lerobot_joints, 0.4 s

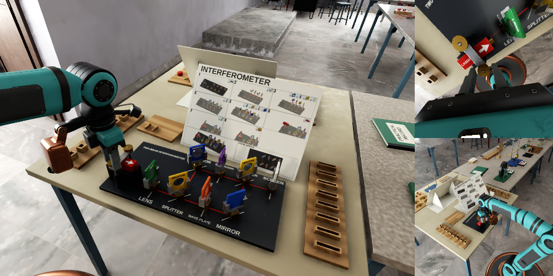R joints -3 -21 123 0 78 -170, 436 20 122, 0 0 -100, -13 -99 -1, 35. Base. Camera 200 -468 580, 64 47 -61, 61 -79 3
{"j1.pos": -2.8, "j2.pos": -21.2, "j3.pos": 122.6, "j4.pos": 0.3, "j5.pos": 78.2, "j6.pos": -170.0, "grip.pos": 32, "forward.pos": 0.0, "left.pos": 0.0, "turn_left.pos": 0.0}

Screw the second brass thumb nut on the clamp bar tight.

{"j1.pos": -2.8, "j2.pos": -21.2, "j3.pos": 122.7, "j4.pos": 0.3, "j5.pos": 78.3, "j6.pos": -166.1, "grip.pos": 0, "forward.pos": 0.0, "left.pos": 0.0, "turn_left.pos": 0.0}
